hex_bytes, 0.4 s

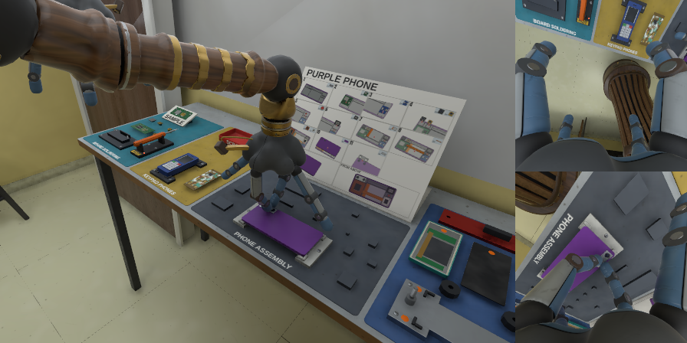R 45 430 559, 0 100 0, 63 0 77, 1, tips 0 -10 179, 142 0 161, 0 10 179, -144 0 160. L -353 199 675, 0 100 0, 93 0 36, 195, tips 0 110 179, 110 0 179, 0 -110 179, -110 0 179. Camera 469, 2 53 85, 100 -3 0

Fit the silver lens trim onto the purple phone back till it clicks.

7FA7F47D0800800800F6B8007F37FE8108007F380080E8007FB8007F17FA7FB7FE800800800000800800800800800800800800800800800800
